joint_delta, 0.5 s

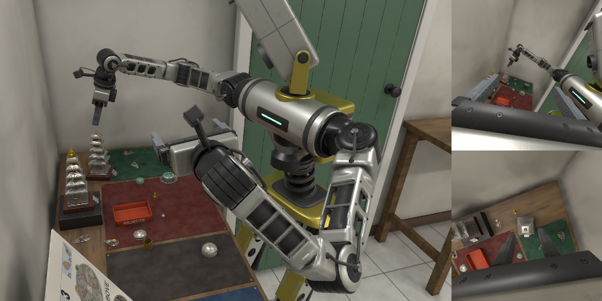R joints -11 83 27 97 -106 94 27, 386 -556 223, 22 -17 -96, -43 -90 6, 46. L joints 59 31 -20 92 -50 84 -35, 420 88 441, -25 -97 -7, -96 24 12, 110. Torso joints 422. Base. Camera 763 656 750, -54 -70 -46, -81 59 6

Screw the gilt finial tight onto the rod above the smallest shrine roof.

R628481388463498531214500 L500500500500500500499500 B500500500
